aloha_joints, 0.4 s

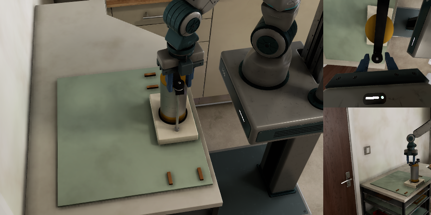R joints 40 2 65 123 -2 56 107, 384 144 244, 0 0 -100, -99 -16 0, 44. Torso joints 610. Base. Camera 580 893 1059, -13 -63 -76, -98 19 0
[0.696, 0.026, 1.130, 2.147, -0.032, 0.986, 1.864, 0.40, 0.610, 0.000, 0.000, 0.000]

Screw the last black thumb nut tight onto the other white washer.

[0.706, -0.011, 1.122, 2.129, 0.007, 1.019, 1.827, 0.40, 0.610, 0.000, 0.000, 0.000]
